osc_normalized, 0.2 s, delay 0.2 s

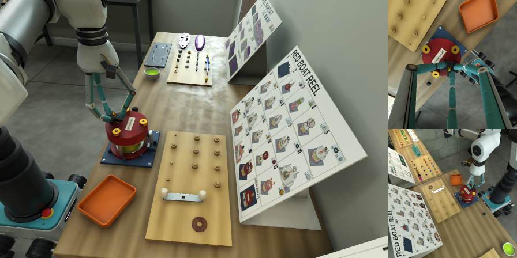R 430 -8 120, 0 0 -100, -98 -18 0, 17, tips 0 -25 199, 8 5 199, -9 5 200. Base. Camera 662 -470 530, -2 73 -68, 99 8 6

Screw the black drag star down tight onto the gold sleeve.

[0.012, 0.014, 0.000, -0.004, -0.003, -0.662, 0.98, 0.000, 0.000, 0.000, 0.000, 0.000, 0.000, 0.000, 0.000, 0.000, 0.000, 0.000, 0.000]
